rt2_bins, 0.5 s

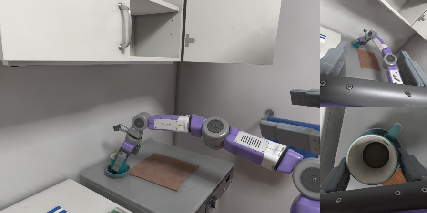R 667 -477 62, 43 -8 -90, -18 -98 0, 87. L 291 77 444, 59 -81 -7, -71 -56 42, 94. Camera 501 447 529, 0 -98 -22, -100 -1 3

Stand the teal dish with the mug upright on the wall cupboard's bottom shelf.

0 101 130 143 130 123 123 18 128 128 128 128 128 128 0
